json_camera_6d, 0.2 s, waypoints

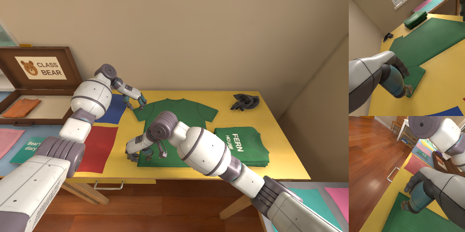R -152 195 677, 0 67 75, -100 -1 0, 32, tips 21 32 153, 30 84 154, 6 85 154. L -236 -51 897, 0 66 75, -100 0 0, 32, tips 22 -32 153, 30 -84 155, 6 -84 155. Base. Head 0 48. Camera 1423, 0 -67 -74
{"right": {"position": [-0.152, 0.195, 0.677], "rotation": [-0.008, 0.746, -0.666, -1.000, -0.006, 0.005], "gripper": 0.032, "thumb": [0.021, 0.032, 0.153], "index": [0.030, 0.084, 0.154], "middle": [0.006, 0.085, 0.154]}, "left": {"position": [-0.236, -0.051, 0.897], "rotation": [0.000, 0.747, -0.664, -1.000, 0.001, 0.002], "gripper": 0.032, "thumb": [0.022, -0.032, 0.153], "index": [0.030, -0.084, 0.155], "middle": [0.006, -0.084, 0.155]}, "base": [0.000, 0.000, 0.000], "head": [0.002, 0.837]}

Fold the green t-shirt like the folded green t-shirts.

{"right": {"position": [-0.152, 0.204, 0.686], "rotation": [-0.009, 0.746, -0.666, -1.000, -0.007, 0.005], "gripper": 0.032, "thumb": [0.022, 0.031, 0.153], "index": [0.030, 0.084, 0.154], "middle": [0.006, 0.085, 0.154]}, "left": {"position": [-0.235, -0.043, 0.907], "rotation": [0.000, 0.748, -0.664, -1.000, 0.001, 0.002], "gripper": 0.033, "thumb": [0.022, -0.031, 0.153], "index": [0.030, -0.084, 0.155], "middle": [0.006, -0.084, 0.154]}, "base": [0.000, 0.000, 0.000], "head": [0.004, 0.837]}
